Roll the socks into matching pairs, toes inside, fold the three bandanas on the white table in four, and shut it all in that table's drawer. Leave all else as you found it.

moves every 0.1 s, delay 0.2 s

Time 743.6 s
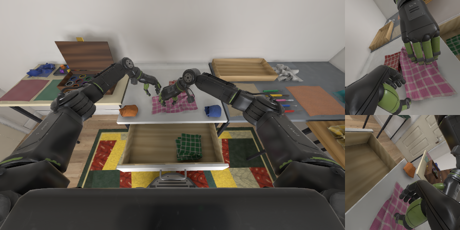C555 R495627361498598519401500486036t515521624i521573626m504572625r487573621l473575609e577577311 L472628383502600493406500466036t515479624i521428625m504427626r488427621l473425609e424572310 E500555

R480509498 L505507497500508500500
R480509498 L505506497500507500500
R481508499499500500500 L505506497501507500500
R484507499 L505506497501506500500
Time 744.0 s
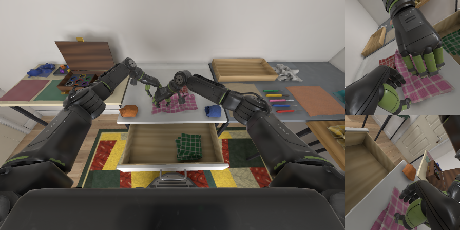C555 R486630361498599517401500487036t515521624i521573626m504572625r487573621l473575609e569579312 L474631382502600493402500479036t515479624i521428625m504427626r488427621l473425609e432572312 E500555

R490505499 L504504497500504500500
L502501497
hold
hold
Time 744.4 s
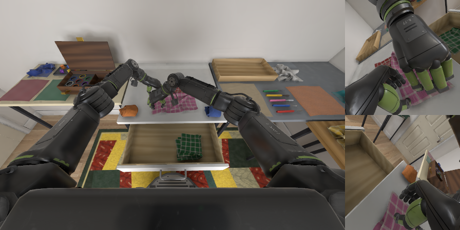C555 R479633361498599516401501487036t515521624i521573626m504572625r487573621l473575609e562580312 L476633382502600493401501487036t515479624i521428625m504427626r488427621l473425609e440571314 E500555

hold
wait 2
R501501500 L500500497
hold
hold
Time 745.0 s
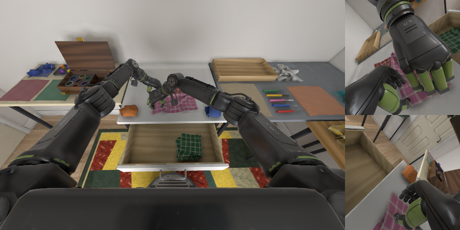C555 R479633361498599516401500487036t515521624i521573626m504572625r487573621l473575609e562580312 L476633382502600493401501487036t515479624i521428625m504427626r488427621l473425609e440571314 E500555

hold
R501505498 L501505497500499500500
R501509498 L501510497
R501512498499500501500 L501512498
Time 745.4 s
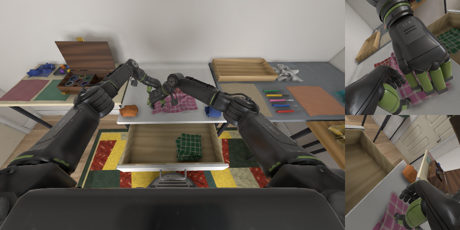C555 R479633361498599516401500487036t515521624i521573626m504572625r487573621l473575609e562580312 L476633382502600493401501487036t515479624i521428625m504427626r488427621l473425609e439571314 E500555

R500511498 L501511498501500500500
R501509499500500500500 L501509498
R500506499 L500507497
R500504499 L501503497
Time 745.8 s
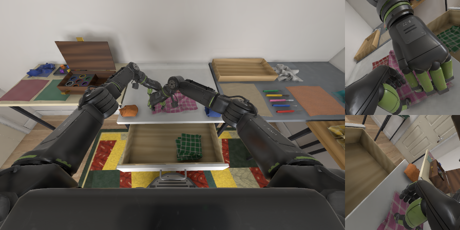C555 R479638360497599515401499487036t515521624i521573626m504572625r487573621l473575609e561582311 L476638382502600493401501487036t515479624i521428625m504427626r488427621l473425609e442572313 E500555

hold
hold
hold
hold
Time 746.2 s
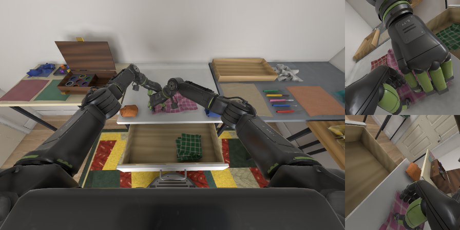C555 R479639361498599515401500487036t515521624i521573626m504572625r487573621l473575609e560583311 L476640382502600493401501487036t515479624i521428625m504427626r488427621l473425609e444573313 E500555

hold
R501501499 L500501498
R501502499 L500502498
R501504500 L501502497
R500505500 L501503497
R500505499 L500503497
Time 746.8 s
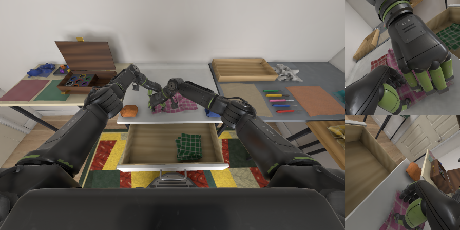C555 R479640361498599515401500487036t515521624i521573626m504572625r487573621l473575609e560583311 L476640382502600493401501487036t515478624i521428625m504428625r488427621l473425609e446572314 E500555

R501505499 L500503497
Ri501501500
hold
Lt501500501
L500504497
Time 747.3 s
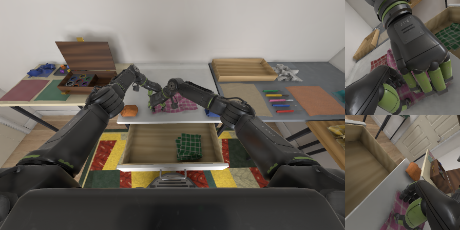C555 R479640361497599515401499487036t515521624i521572625m504572625r487573621l473575609e559583311 L476640382502600494401501487036t514478624i521428625m504428625r488427621l473425609e447572314 E500555

hold
L500504497
R501506499 L500504497499500501500t501501500
hold
Ri500501501 Lt502501500m501500500
L500504498500500500500
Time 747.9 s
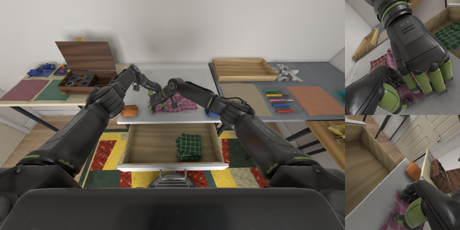C555 R479640362497599515401499487036t515521624i521572625m504572625r487573621l473575609e559583311 L476640382501600493401500487036t514478625i521428625m504428625r488427621l473425609e447572314 E500555

hold
Lm500499500
Ri500502500
hold
Rt500505500i500495500m500495500r500496500l500495500 Lt501495500i500504500m499504500r500505500l500505500
R501505499i500496500 Lt500495500
Rm500495500r500496500l500495500 Li500505500r500505500l500505500
R502506499t500504500i500494500m500495500r500496500l500495500 Lt500495500i500505500m500504500r500505500l500505500
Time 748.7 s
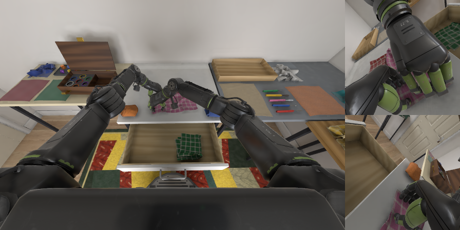C555 R479640361497599515401499487035t515521624i521572625m504571625r487573621l473574609e559583311 L476640382500600494401499487035t515478624i521428625m504429625r488428621l473426609e448572315 E500555

Rt500504500i500495500m500495500r500496500l500495500 Lt500495500m500504500r500505500l500505500
Rt500504500i500495500m500495500r500496500l500495500 Lt500495500i500505500m500504500r500505500l500505500
Rt500504500i500493500m500495500r500496500l500495500 Lt500495500i500505500m500504500r500505500l500504500
Rt500504500m500495500r500496500l500495500 Lt500495500i500505500m500504500r500505500l500504500
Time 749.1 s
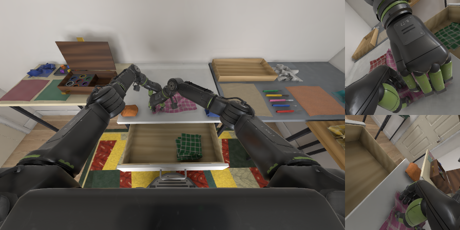C555 R478640361497599515401499487025t515527624i521568626m504564625r487567621l473567609e559583311 L476640382500600493401499487025t515474625i521435625m504434625r488435622l473433609e448572315 E500555

Rt500504500i500493499m500495500r500496500l500495500 Lt500495500i500505500m500504500r500505500l500504500
Rt500505500i500491499m500495500r500496500l500495500 L500505498t500494500i500505500m500505500r500505500l500504500
R504506499t500505500m500495500r500496500l500495500 Lt500494500i500505500m500505500r500505500l500504500
Rt500505500i500494500m500495500r500496500l500495500 Lt500493499i500505500m500505500r500505500l500504500
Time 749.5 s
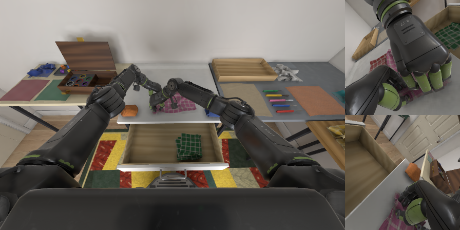C555 R478640361497599515401499487015t515531624i521564626m504558625r487562621l473561609e559583311 L476640382500600494401499487016t515470625i521440625m504438625r488441622l472438609e448572315 E500555

Rt500505500i500494500m500494500r500496500l500495500 L500504497t500497499i500506500m500505500r500505500l500504500
Rt500506500i500494500m500494500r500496500l500495500 Li500506500m500505500r500505500l500504500
Rt501507499i500492499m500493499r500495500l500495500 Li500507499m500506500r500505500l500505500
Rt501507500i500491499r500495500l500496500 Li500507498m500506500r500504500l500505500
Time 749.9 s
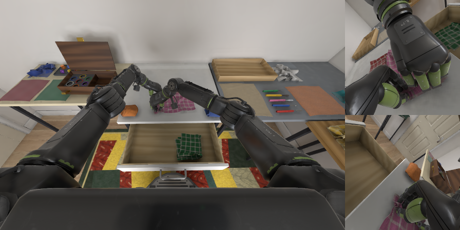C555 R478640361497599515401499487005t514535625i521558626m504554626r487557621l472555609e559583311 L476640382500600494401500487006t515466625i521445626m504443625r488447622l472443609e448572315 E500555

Rm501497498r500494500 L499505498m500506500l500505500
R502506499t501511497i500493498m501495498r500494500 Li500503499m501506500
Rt502518493i499490496m501492496 Lt500491498i499503499m501502499
Rt503523491i499487495m501490495 Lt501484495i499506497m501503497
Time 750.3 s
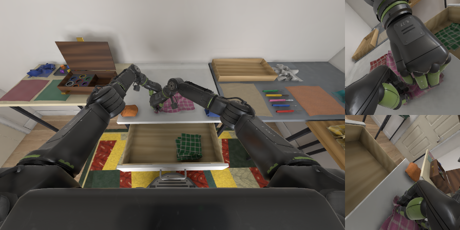C555 R478640361497599516401499487000t514538626i521553626m503551627r487551621l472549609e559583311 L477640382501600494401500487002t516468625i521452625m503449626r487452622l472449609e448572315 E500555

Lt501478493i499509496m500504497
Rt503522492 L498504497
hold
hold
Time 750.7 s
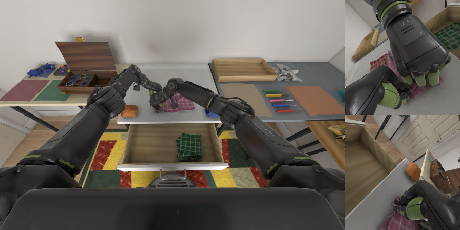C555 R478640362497599516401499487000t514539625i523552626m504551627r487547621l472549609e559583311 L477640382501600494401500487000t516465624i521452625m504449625r487453622l472451609e448572315 E500555

hold
R502505498 L498505498
hold
R501506498
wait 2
L499504498
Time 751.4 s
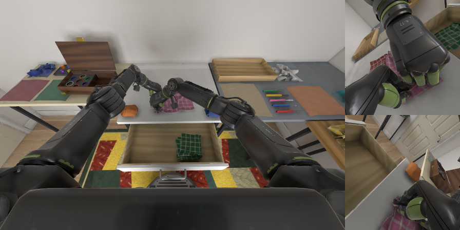C555 R479640362497599516401499487000t514539625i523551626m504551627r487547621l472549609e559583311 L477640382501600493401500487000t516464624i522451625m503449625r488453622l472451609e448572315 E500555

hold
hold
L498505498
hold
hold
hold
L499504498
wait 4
R502499498 L499498498e480505498
R503492498 L500490497e468506497
R503484498 L500483496
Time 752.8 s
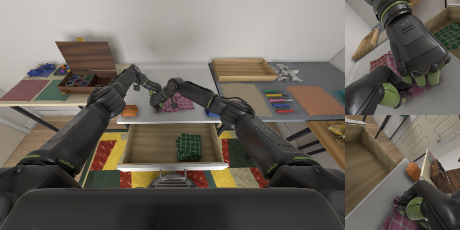C555 R479639362497599516401500487000t514539625i523551626m504551627r487547621l472549609e559583311 L477640382501600493401500487000t516464624i522451625m503449625r488453622l472451609e448571315 E500555

R503479498t502515495i497491497m500492497 L502478497
R504478498t502511496i497494497m500493497 L504477497m501504498
R504479498 L504477497
R504482499500500499500 L502481498
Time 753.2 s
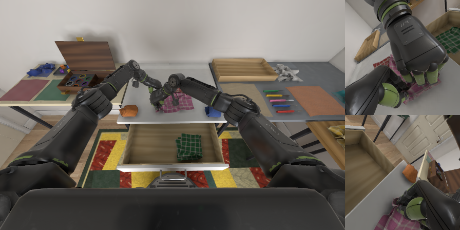C555 R480633361498599515401500487000t514540625i522552626m503550627r487547621l472549609e563581312 L477633381500600493401499487000t515462624i522451625m504451625r488453622l472451609e437573313 E500555

R503486499 L502486498
R501492499 L501492498
Ri500492498
hold
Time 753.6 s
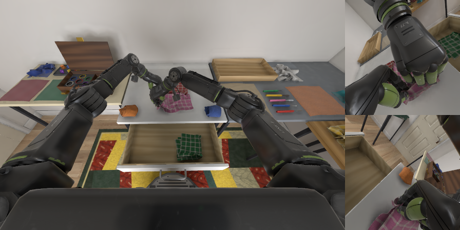C555 R481625361499599516401501487000t513540625i521553626m503550627r487547621l472549609e565577313 L478625381500600493401499487000t515462624i522451625m504451625r488453622l472451609e433570313 E500555

hold
hold
hold
R501500498 L502499499
R504494499 L505494499
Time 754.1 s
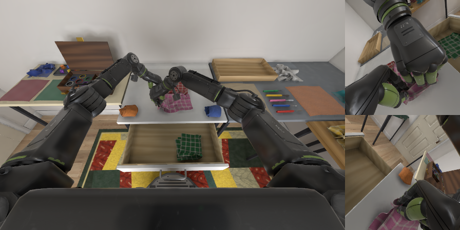C555 R481625361499599515401501487000t514539625i522551626m503549627r487547621l472549609e565577313 L478625381500600493401500487000t515462624i522451625m504451625r488453622l472451609e432570313 E500555

R508488499 L508488499
R510484499500500501500 L510484499500500500500
R511483499 L511482499
R512481499 L512481498500501500500
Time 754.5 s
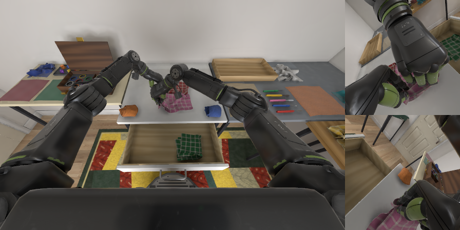C555 R483622361499599515401501487000t514539625i522551626m503549627r487547621l472549609e566576313 L480621381501600493401500487000t515462624i522451625m504451625r488453622l472451609e433569313 E500555

R512479499500501500500 L513479498
R513477499e512486502 L515477499
R515475499500501500500e513484502 L516475499500501499500
R516473498 L517473498
